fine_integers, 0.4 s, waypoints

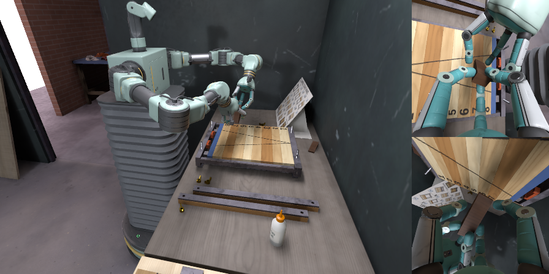R 488 -5 216, 24 67 -71, -95 30 -4, 57, tips 0 -36 147, 30 18 146, -33 18 146. L 506 28 253, -19 -60 -78, -74 -43 52, 22, tips 0 18 146, 15 -9 145, -18 -10 146. Base. Camera 595 -1042 663, -21 85 -48, 97 23 -3
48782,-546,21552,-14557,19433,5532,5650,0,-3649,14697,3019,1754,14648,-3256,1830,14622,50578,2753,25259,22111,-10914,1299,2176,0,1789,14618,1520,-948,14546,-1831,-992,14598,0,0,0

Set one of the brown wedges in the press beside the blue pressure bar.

48419,-4203,24352,-14597,19813,5194,5678,0,-3748,14695,3059,1761,14652,-3146,1792,14604,49904,2871,25195,22089,-11528,1463,656,0,875,14214,669,-434,14161,-907,-154,14079,8,0,0
